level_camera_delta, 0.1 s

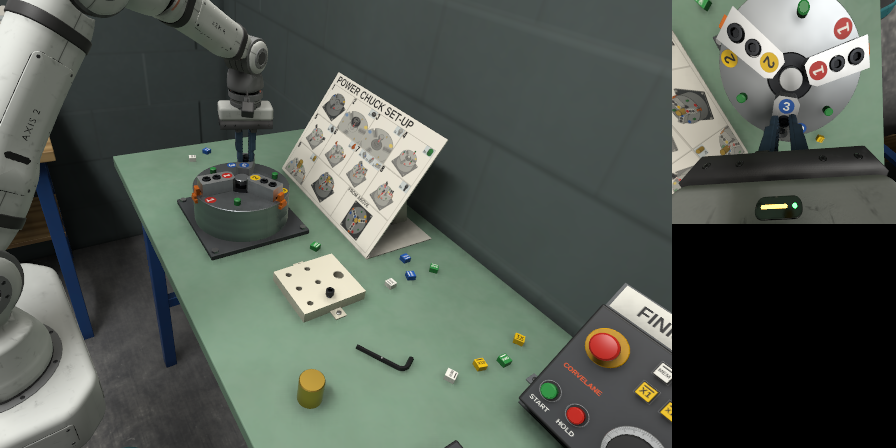R -148 479 911, 0 100 0, -96 0 -29, 13. Base. Camera 1474, 7 58 81, 99 -12 0

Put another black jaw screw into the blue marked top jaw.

R500500499500555500487 B500500500
